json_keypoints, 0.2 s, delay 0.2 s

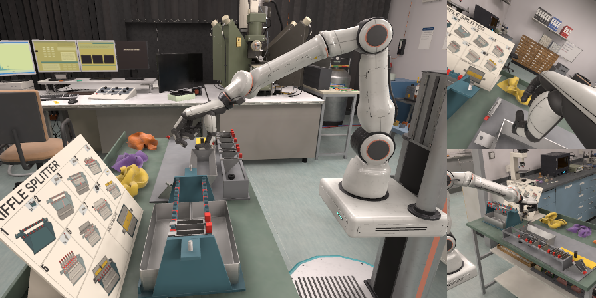R 691 -12 163, 24 15 -96, 97 -1 24, 12, tips 25 43 155, 25 90 157, 9 62 105, -14 57 93, -30 55 85. Base. Camera 610 928 509, -3 -94 -35, -100 3 1
{"arm": {"points": [662.3, -30.5, 277.9, 675.8, -12.3, 159.0, 706.6, -12.7, 166.6], "thumb": [24.7, 43.2, 154.7], "index": [24.5, 90.4, 156.7], "middle": [9.3, 62.0, 104.8], "ring": [-14.0, 56.7, 93.4], "little": [-30.5, 55.4, 84.7]}, "base": [0.0, 0.0, 0.000]}

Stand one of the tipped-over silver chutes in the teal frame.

{"arm": {"points": [667.6, -21.4, 243.5, 690.4, 1.0, 126.8, 720.5, -0.3, 136.7], "thumb": [24.4, 42.7, 154.8], "index": [25.1, 90.5, 156.5], "middle": [9.2, 62.0, 104.5], "ring": [-14.1, 56.6, 93.4], "little": [-29.9, 55.4, 84.1]}, "base": [0.0, -0.1, 0.000]}
